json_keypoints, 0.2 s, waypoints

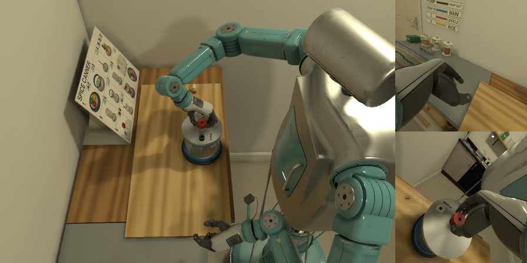R 371 -236 167, -1 1 -100, -100 6 1, 30, tips 15 22 124, 24 67 126, 6 68 125. L 376 162 150, 62 -53 -57, -64 -76 0, 20, tips 15 -23 124, 15 -71 125, 7 -43 74. Base. Camera 385 593 1180, 0 -62 -79, -100 1 -1
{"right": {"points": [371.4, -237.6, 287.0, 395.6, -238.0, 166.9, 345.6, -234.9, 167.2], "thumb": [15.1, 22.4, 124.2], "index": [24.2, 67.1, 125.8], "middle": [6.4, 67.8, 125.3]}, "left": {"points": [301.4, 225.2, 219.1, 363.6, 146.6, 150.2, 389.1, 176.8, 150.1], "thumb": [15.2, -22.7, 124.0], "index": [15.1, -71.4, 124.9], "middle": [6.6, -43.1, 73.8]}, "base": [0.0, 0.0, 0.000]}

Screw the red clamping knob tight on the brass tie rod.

{"right": {"points": [371.6, -237.0, 286.2, 386.1, -245.4, 166.1, 356.8, -226.1, 166.3], "thumb": [16.1, 35.8, 122.1], "index": [23.2, 59.4, 123.8], "middle": [6.4, 60.8, 123.3]}, "left": {"points": [301.7, 225.2, 219.0, 363.6, 146.2, 150.1, 389.7, 177.1, 150.0], "thumb": [15.1, -22.7, 124.1], "index": [14.9, -71.2, 124.9], "middle": [6.5, -43.2, 74.0]}}
